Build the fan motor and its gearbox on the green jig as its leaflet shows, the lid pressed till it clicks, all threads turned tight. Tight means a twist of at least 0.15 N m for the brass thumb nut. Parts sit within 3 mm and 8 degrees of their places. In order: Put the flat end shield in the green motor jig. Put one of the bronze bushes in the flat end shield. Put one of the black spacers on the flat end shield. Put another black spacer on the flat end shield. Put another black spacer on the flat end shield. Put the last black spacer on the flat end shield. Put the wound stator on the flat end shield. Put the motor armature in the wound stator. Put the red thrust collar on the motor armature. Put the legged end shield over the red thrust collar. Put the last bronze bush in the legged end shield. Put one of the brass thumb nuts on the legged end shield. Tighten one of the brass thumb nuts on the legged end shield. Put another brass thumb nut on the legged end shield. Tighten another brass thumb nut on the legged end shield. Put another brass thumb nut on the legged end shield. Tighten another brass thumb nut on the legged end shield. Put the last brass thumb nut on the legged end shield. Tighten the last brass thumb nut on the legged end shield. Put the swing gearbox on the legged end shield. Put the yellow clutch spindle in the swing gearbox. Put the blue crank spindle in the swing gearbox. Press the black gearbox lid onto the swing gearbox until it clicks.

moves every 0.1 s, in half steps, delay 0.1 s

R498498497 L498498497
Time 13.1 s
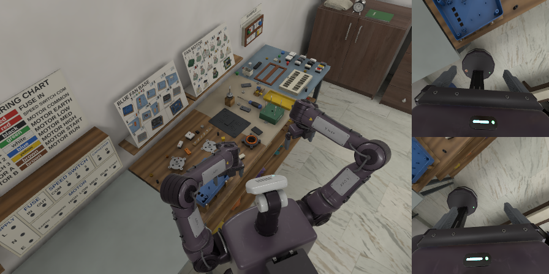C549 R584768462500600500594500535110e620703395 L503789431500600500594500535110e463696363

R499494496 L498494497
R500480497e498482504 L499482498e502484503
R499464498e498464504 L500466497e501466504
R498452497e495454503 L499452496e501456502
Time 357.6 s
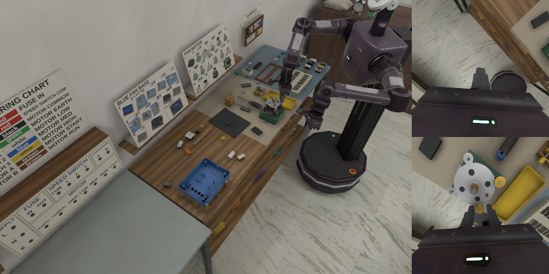C549 R597828602500600500497500600029e627739667 L609805509481598491495508600000e691730490

R501498502500418500500e504478488
R502498503500396500500
R502498503500394500500
R502500503500394500500e507474485
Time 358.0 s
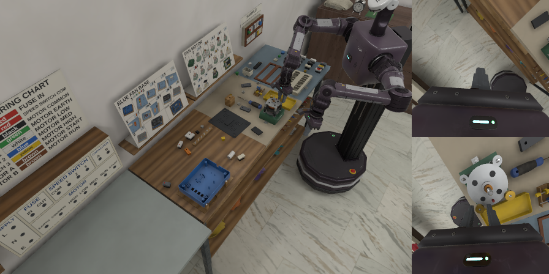C549 R597828602500600500433500574029e628734666 L610805509481598491495508600000e691730490

R501498502500394500500
R501496502500394500500
R504498502500392500500
R502498503500392500500e511470480
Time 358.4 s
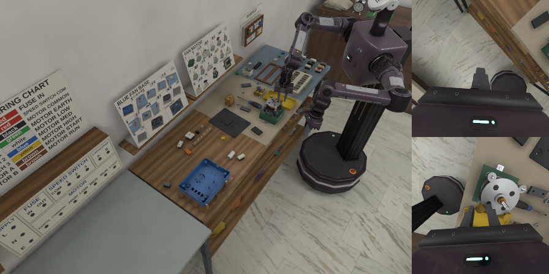C549 R597828602500600501400500502029e629728663 L610805509481598491495508600000e691730490

R502498503500394500500
R502498503501394502500
R504500502500394500500
R501498502500394500500e504494492
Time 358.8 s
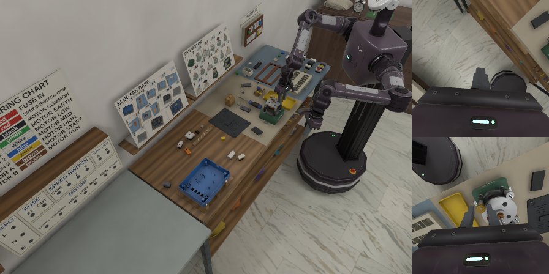C549 R597828602500600501430501429029e632722659 L610805509481598491495508600000e691730490

R501498502500394500500e499506498
R502498503500394500500e499506498
R502498503500394500500e499504498
R502498503500392500500
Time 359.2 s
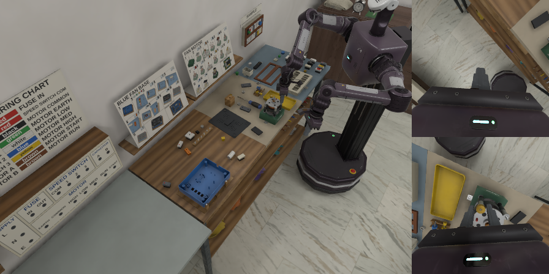C549 R596828602499600501503501400029e632722660 L609805509481598491495508600000e691730490

R502500503500394500500e501498492
R501498502500394500500e498508497
R501498502500392500500e497510500
R501498502500392500500e501502494
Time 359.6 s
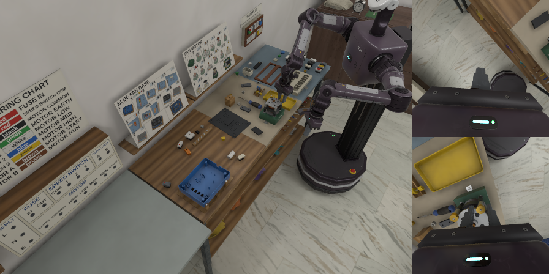C549 R596828602499600501575501433029e632722660 L610805509481598491495508600000e691730490

R502500503500394500500e501502494
R504498502500394500500e498506497
R502498503500394500500e499504496
R501498502500394500500e499504496
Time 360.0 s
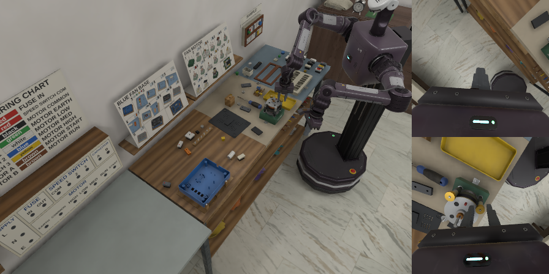C549 R597828602499600500600501498029e632721660 L609805509481598491495508600000e691730490

R501500502500392500500e499506496
R502498503500394500500e499504496
R502498503500394500500
R501498502500394500500
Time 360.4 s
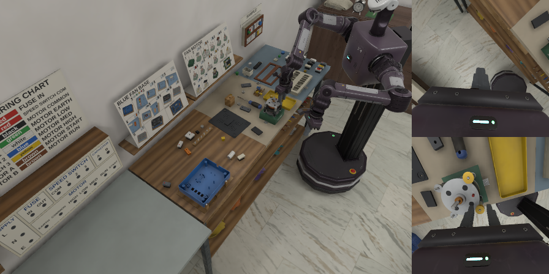C549 R596828602500600500563500578029e632720659 L609805509481598491495508600000e691730490

R502498503501398502500
R504498502501434502500
R504498502500476500500
hold
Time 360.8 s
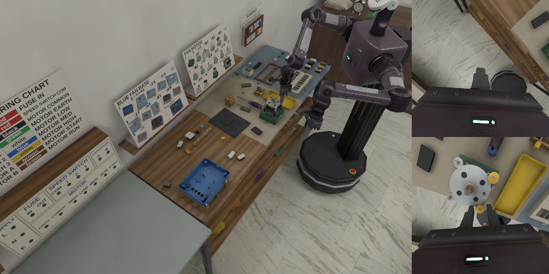C549 R597828602499600500518500598029e635716656 L610805508481598491495508600000e691730490

R500500503500500500500
hold
R504498502500500500471
R504498502
